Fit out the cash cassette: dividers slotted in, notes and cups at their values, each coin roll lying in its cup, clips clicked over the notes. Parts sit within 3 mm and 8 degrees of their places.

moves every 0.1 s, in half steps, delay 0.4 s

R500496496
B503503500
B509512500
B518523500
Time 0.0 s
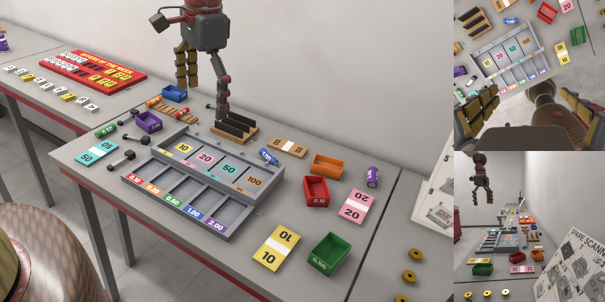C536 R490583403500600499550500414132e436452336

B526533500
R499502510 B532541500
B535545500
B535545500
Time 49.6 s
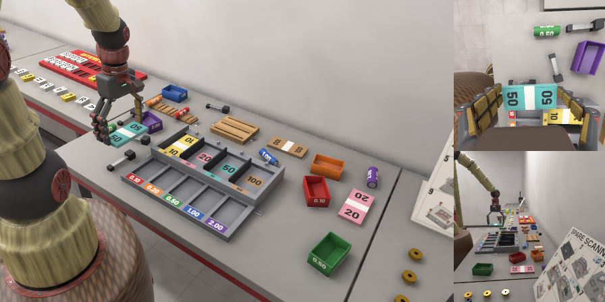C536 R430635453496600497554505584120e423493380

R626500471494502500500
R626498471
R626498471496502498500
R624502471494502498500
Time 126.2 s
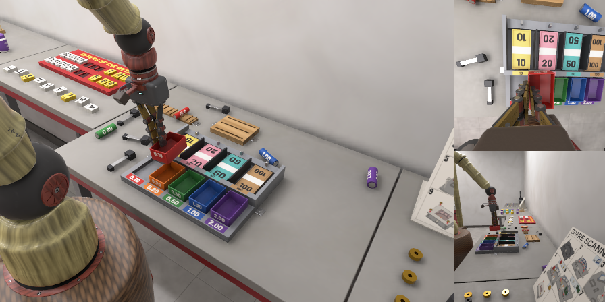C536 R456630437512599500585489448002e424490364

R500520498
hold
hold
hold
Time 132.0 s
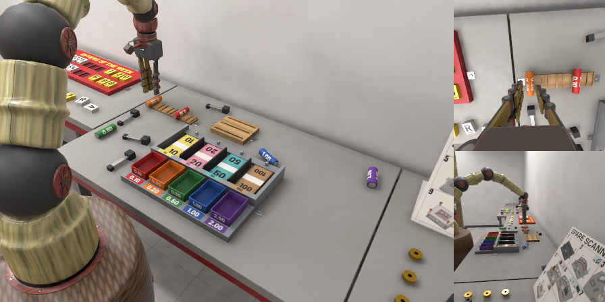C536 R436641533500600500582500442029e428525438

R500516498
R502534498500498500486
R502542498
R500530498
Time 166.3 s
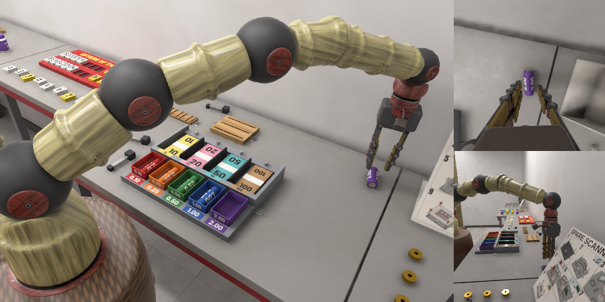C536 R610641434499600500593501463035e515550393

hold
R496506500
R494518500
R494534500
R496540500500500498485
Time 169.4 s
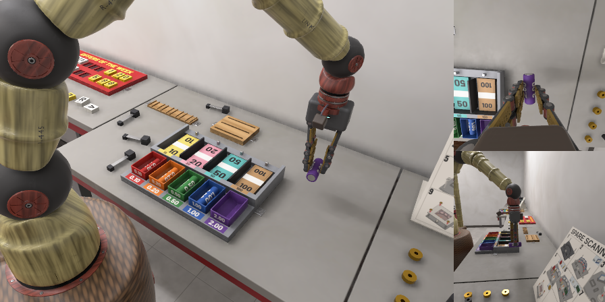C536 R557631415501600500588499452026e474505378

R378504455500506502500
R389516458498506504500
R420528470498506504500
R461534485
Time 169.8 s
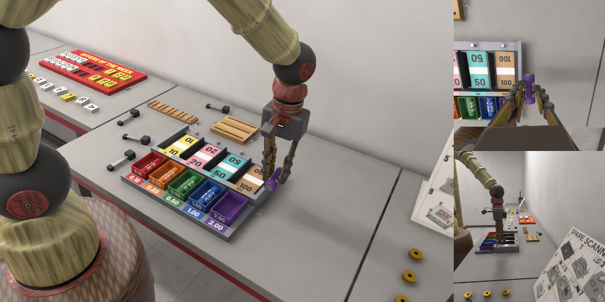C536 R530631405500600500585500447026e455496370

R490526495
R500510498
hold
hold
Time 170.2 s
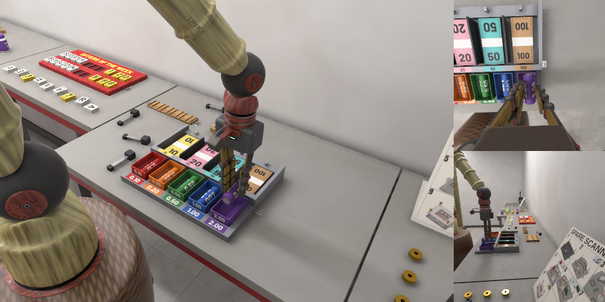C536 R507635397500600500582500443026e440492364

R498494496
hold
hold
R502496498
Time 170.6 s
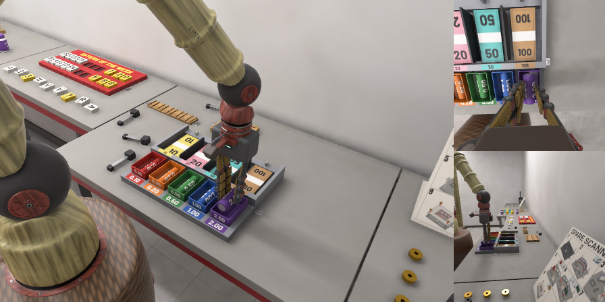C536 R506639397499600499582501443026e442493365

R502496498
hold
hold
R498506498500500498500
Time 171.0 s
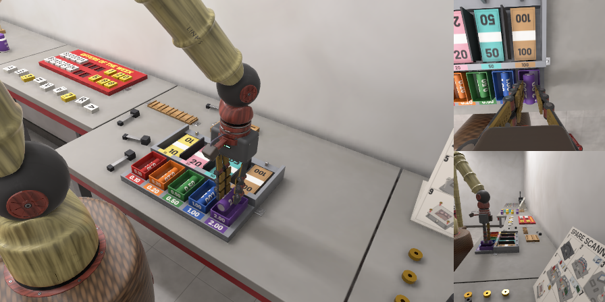C536 R506639397499600499582501443026e442493365

R498516498502500498500
R498522498
R500518498
R498508498
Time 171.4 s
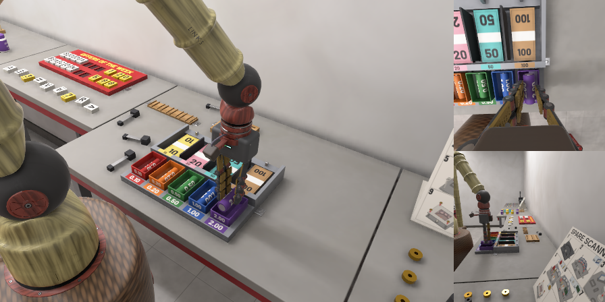C536 R506639397499600499582501443026e442493365

hold
hold
hold
R500498498500500500510
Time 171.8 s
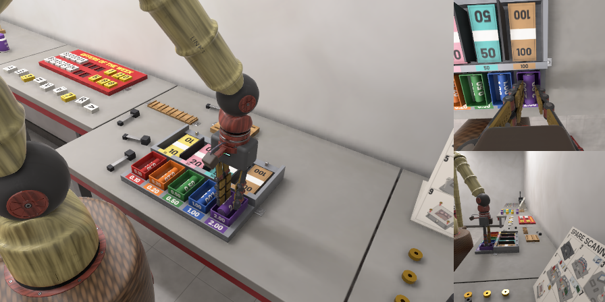C536 R506644397499600500582500443026e445495366

R500498498500500500503
hold
hold
hold
hold
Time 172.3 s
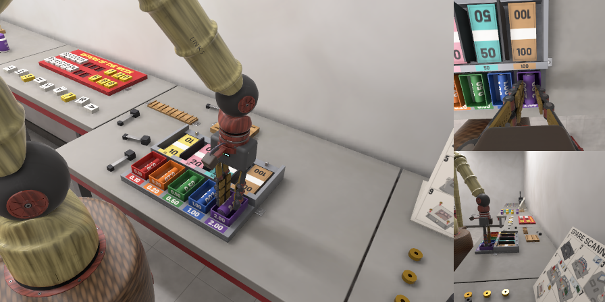C536 R506644397500600500582500443026e445495366

hold
hold
R498484496500500500507
R496466498
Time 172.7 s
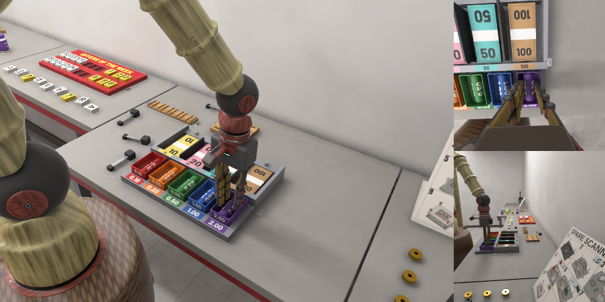C536 R506644397500600500582500443029e445495366

R485442509
R466430523
R439450545
R414480563
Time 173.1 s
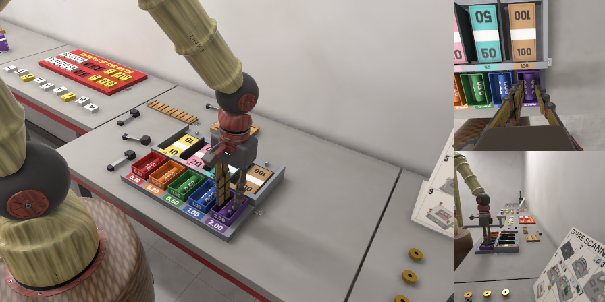C536 R506642397500600500582500443029e444495366

R403498571502502502500
R401500574502502502500
R401500574
R401498572
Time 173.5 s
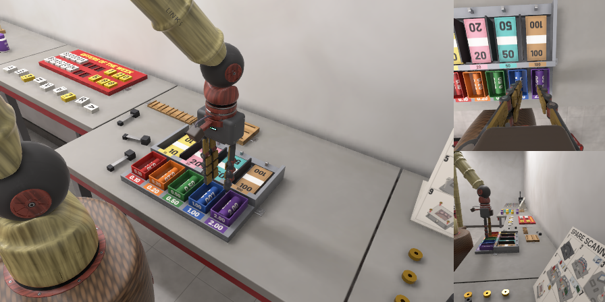C536 R496631404500600500582499443036e433491362

R401498572
R401498574502502504500
R401500574
R399500572
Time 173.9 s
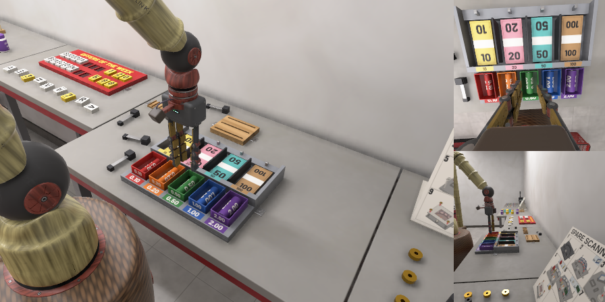C536 R476631420501600499582499442036e427490361

R399500572
R403500571
R411514565502502504500
R426528554
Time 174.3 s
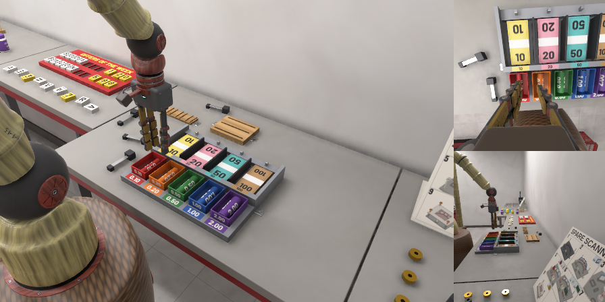C536 R455632435501600499581498441036e425490365

R454536531
R481532511
R496518498
hold
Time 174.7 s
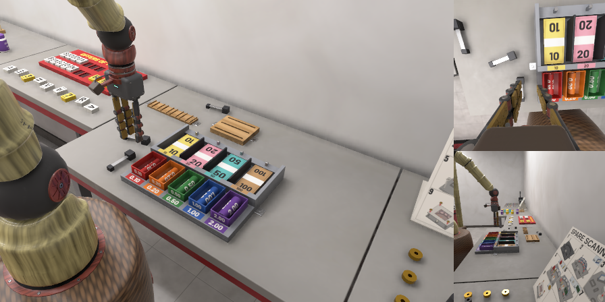C536 R436634450501600499581499441036e424492374

R498498498
hold
hold
hold
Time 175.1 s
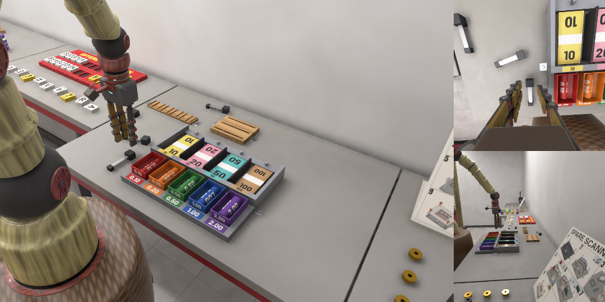C536 R432640453500600500581500441036e424494381

R502510496
R504528496
R502546498
R500554498502500500477
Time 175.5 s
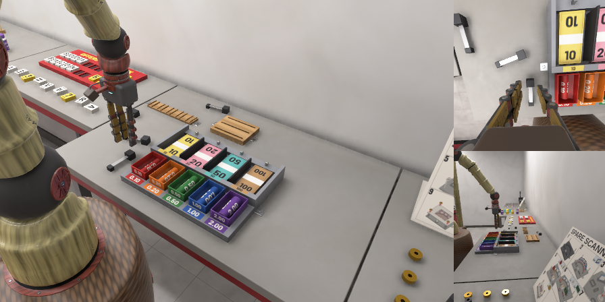C536 R432640453500600500581500441036e424494382

R500544498
R500526496
R500508496
hold
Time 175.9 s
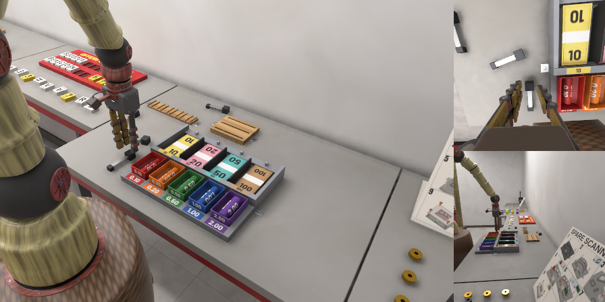C536 R432647453499600500581500441036e424496386

hold
hold
hold
hold
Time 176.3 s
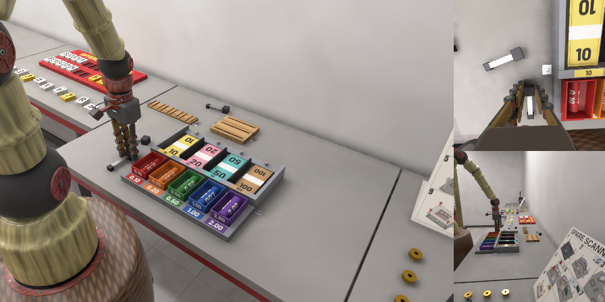C536 R432653453499600500581501441024e425499391

R500484498
R500466498
R498438498
R502418498
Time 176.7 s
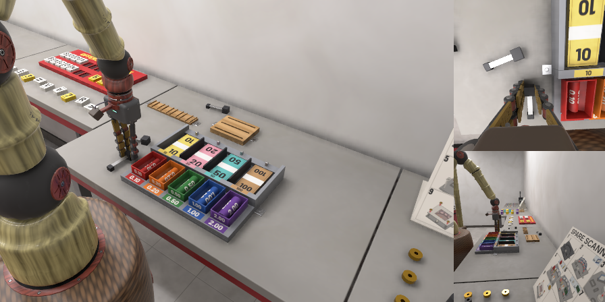C536 R432653453500600501581501441023e425499391

R523412506
R548422519498500500500
R577452536498498500500
R600484547
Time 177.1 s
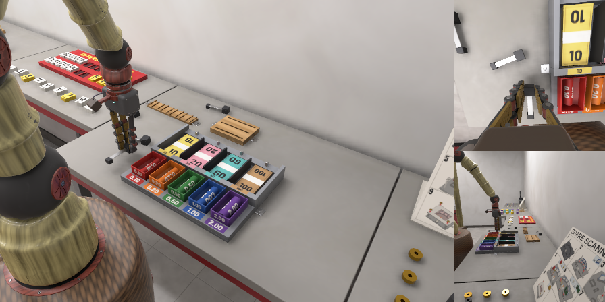C536 R432644453500600501581501441023e424496385

R610502550498498498500
R612502550
R610500548500498498500
R608502544
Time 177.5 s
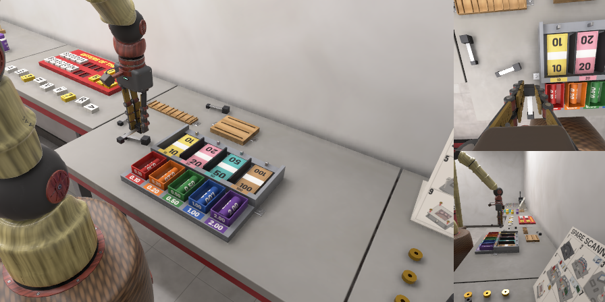C536 R444631459499600501581501442023e426493380

R593520539
R572538531
R541544517
R514536505502498498500
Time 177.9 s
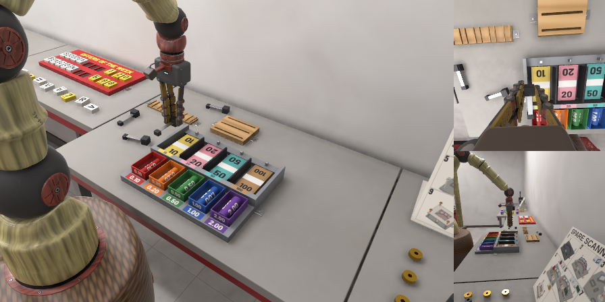C536 R465632468498600499582501442023e436497392

R500518498
R498504496
R500498496
hold
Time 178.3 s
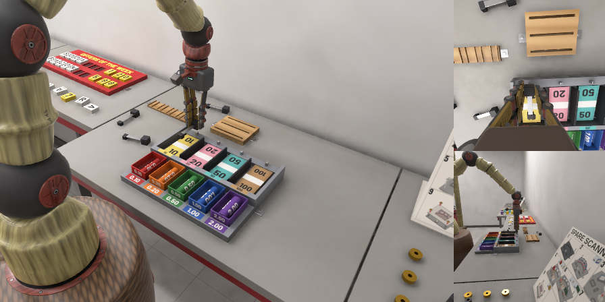C536 R481640476498600499582501443023e445503402

hold
R502500498
R502504496502500498500
R500508496
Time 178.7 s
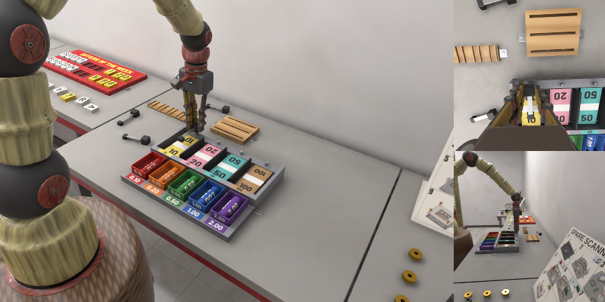C536 R481641475499600500582501443023e445504403

R500508496
R500506496
hold
hold
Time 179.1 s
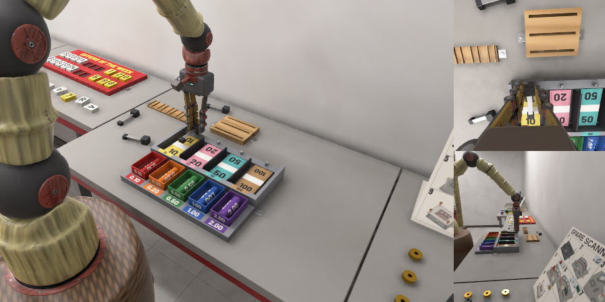C536 R481643475500600500582500443023e445505404

hold
R500506496
R500514496
R500518498
R500518498
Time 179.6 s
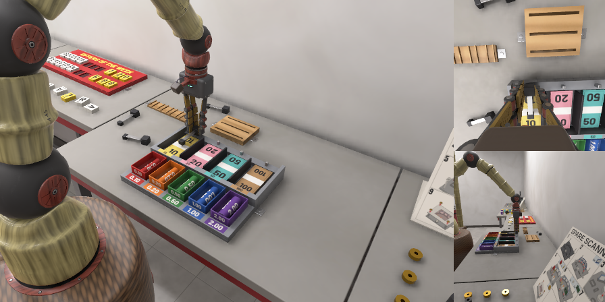C536 R481644475500600500582500443023e446505404

R500522496
R500526496
hold
hold
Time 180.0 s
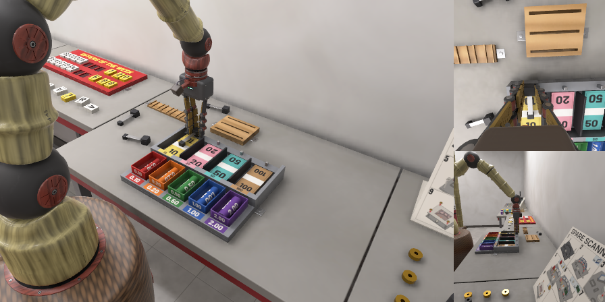C536 R481646476500600500582501443023e446506405

R500516496
R500506496
R500500496
R500494496
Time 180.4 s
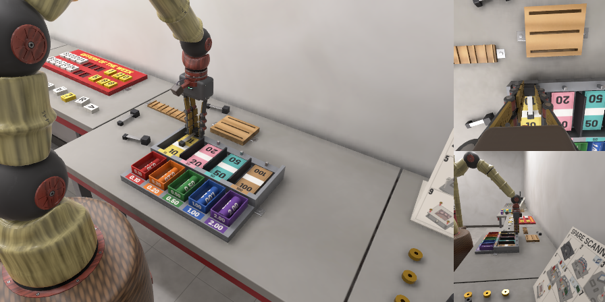C536 R481646476500600500582500443023e447507406

hold
hold
R500496496500500498510
hold
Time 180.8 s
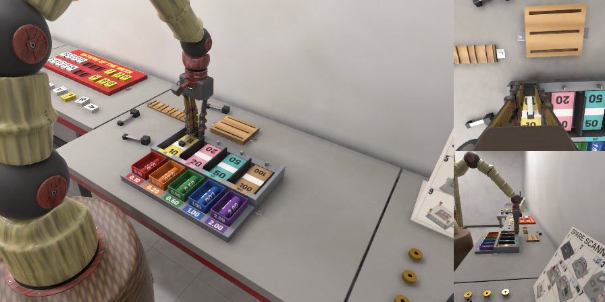C536 R481646476500600500582500443023e446506405

hold
hold
hold
hold
hold
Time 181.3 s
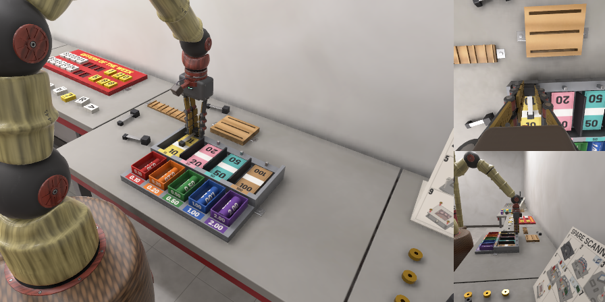C536 R481646476500600500582500443023e446506405

hold
hold
hold
hold
